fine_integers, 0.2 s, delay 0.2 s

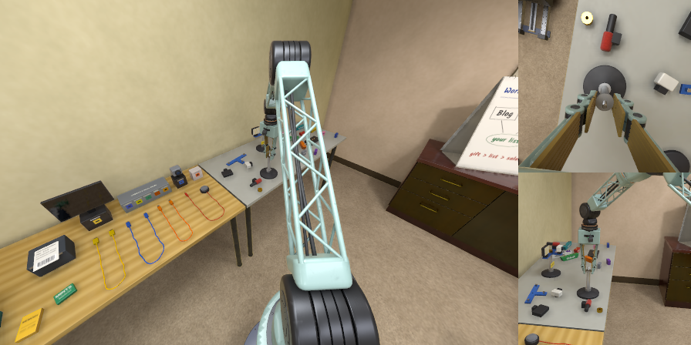R 744 -624 164, 0 0 -100, 100 8 0, 32. Camera 43 150 812, 57 -55 -61, -69 -72 0
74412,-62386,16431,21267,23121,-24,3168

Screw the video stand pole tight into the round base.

74346,-62314,16437,27515,15165,-20,23
